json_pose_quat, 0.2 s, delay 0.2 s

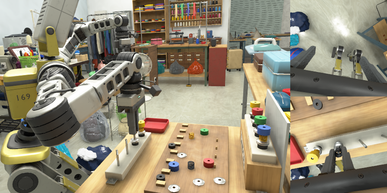R 248 -354 75, 0 0 -100, -65 -76 0, 16. L 404 199 212, 0 0 -100, 0 -100 0, 110. Base. Camera 32 -1014 377, 35 89 -27, 92 -38 -6
{"right": {"position": [0.248, -0.354, 0.075], "rotation": [0.001, 0.938, -0.346, -0.001], "gripper": 0.016}, "left": {"position": [0.404, 0.199, 0.212], "rotation": [0.001, 1.000, 0.000, 0.000], "gripper": 0.110}, "base": [0.000, 0.000, 0.000]}

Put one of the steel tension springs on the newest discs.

{"right": {"position": [0.248, -0.354, 0.069], "rotation": [0.000, 0.938, -0.346, -0.001], "gripper": 0.000}}
